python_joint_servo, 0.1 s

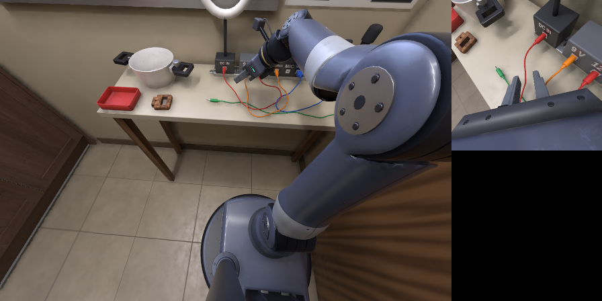R joints -3 15 84 39 62 -71, 523 150 882, 32 58 -75, 87 -49 0, 27. Torso joints 218. Base. Camera 8 159 1228, 51 4 -86, 8 -100 0
arm.servo_j([-0.053, 0.259, 1.472, 0.686, 1.085, -1.238])
arm.gripper.move(0.027)
torso.move(0.218)
base.move(0.000, 0.000, 0.000)

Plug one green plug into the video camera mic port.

arm.servo_j([-0.085, 0.288, 1.450, 0.723, 1.166, -1.356])
